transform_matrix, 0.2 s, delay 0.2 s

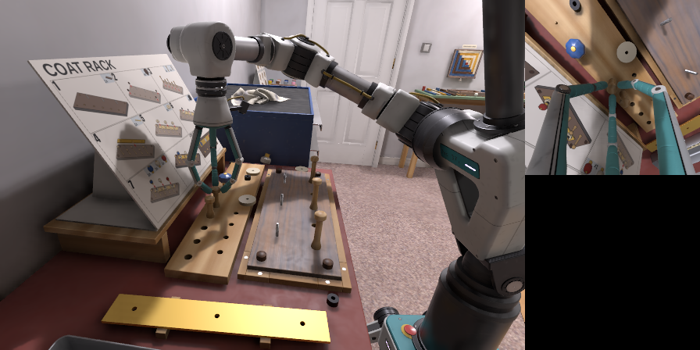R 654 -52 70, 0 0 -100, -21 98 0, 23, tips 0 -18 199, 16 9 200, -15 9 200. Base. Camera 551 505 362, 0 -91 -42, -100 -1 3
matrix: -0.977 -0.215 0.002 0.654 -0.215 0.977 0.000 -0.052 -0.002 0.000 -1.000 0.070; gripper: 0.023; thumb: 0.000 -0.018 0.199; index: 0.016 0.009 0.200; middle: -0.015 0.009 0.200
base: 0.000 0.000 0.000

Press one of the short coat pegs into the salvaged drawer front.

matrix: -0.977 -0.214 0.001 0.654 -0.214 0.977 0.001 -0.053 -0.002 0.000 -1.000 0.067; gripper: 0.003; thumb: 0.000 -0.012 0.198; index: 0.009 0.005 0.198; middle: -0.009 0.005 0.198
